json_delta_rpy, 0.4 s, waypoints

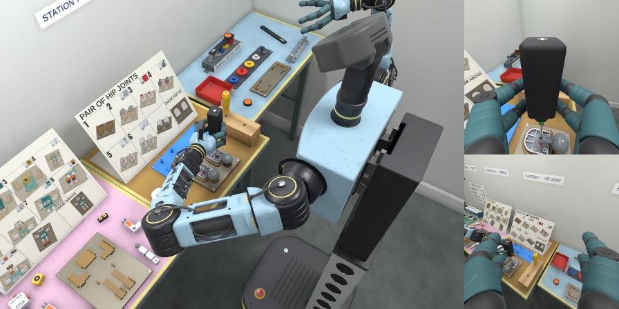R 327 -328 520, 84 45 -29, 49 -87 7, 112, tips 19 -66 131, 19 66 131, -19 66 131, -19 -66 131. L 460 -39 193, 20 -96 -20, -98 -20 0, 35, tips 18 26 130, 19 -26 130, -19 -26 130, -19 26 131. Base. Camera -69 662 1155, 34 -52 -79, -84 -55 0

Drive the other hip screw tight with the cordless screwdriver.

{"right": {"position": {"x": 0.8, "y": -0.6, "z": -0.3}}, "left": {"position": {"x": 0.7, "y": 0.5, "z": -2.8}, "rotation": {"roll": 0.3, "pitch": 0.0, "yaw": 0.1}, "grip": 0.18, "thumb": {"thumb_x": 0.5, "thumb_y": -25.6, "thumb_z": -9.4}, "index": {"index_x": 1.0, "index_y": 36.9, "index_z": -16.6}, "middle": {"middle_x": 1.0, "middle_y": 35.9, "middle_z": -16.5}, "ring": {"ring_x": 1.0, "ring_y": -38.9, "ring_z": -20.5}}, "base": {"forward": 0.1, "left": 0.0, "turn_left": 0.0}}
